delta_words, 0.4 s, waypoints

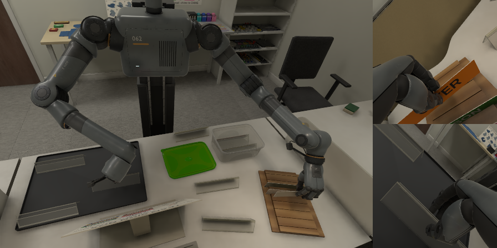R -253 772 474, 0 100 0, -42 0 91, 18, tips 15 30 123, 25 65 124, 6 63 124, -13 41 61. L 500 705 399, 1 100 -1, 6 1 100, 0, tips 17 -40 124, 24 -54 125, 6 -53 124, -13 -51 121. Base. Camera 814, 5 68 73, 100 -7 0

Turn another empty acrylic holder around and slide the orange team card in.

R right 14 down 2 near 50 tipaway 0 close 15t500506499i500497499m500499500r500500500 L right 1 down 1 cw 1t501490497i500507497m500501499r500502499 B500500500
